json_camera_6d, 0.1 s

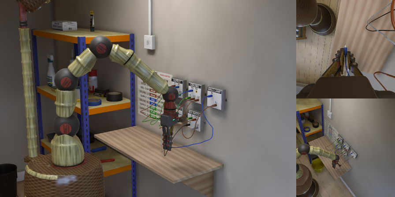R 105 246 2055, -2 96 27, 63 -20 75, 10. Base. Camera 854, 0 -97 -24
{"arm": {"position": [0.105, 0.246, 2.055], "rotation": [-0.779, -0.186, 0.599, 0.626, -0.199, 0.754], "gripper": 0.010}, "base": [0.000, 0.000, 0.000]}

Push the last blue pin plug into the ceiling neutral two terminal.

{"arm": {"position": [0.113, 0.191, 2.051], "rotation": [-0.583, -0.255, 0.771, 0.812, -0.150, 0.564], "gripper": 0.000}, "base": [0.000, 0.000, 0.000]}
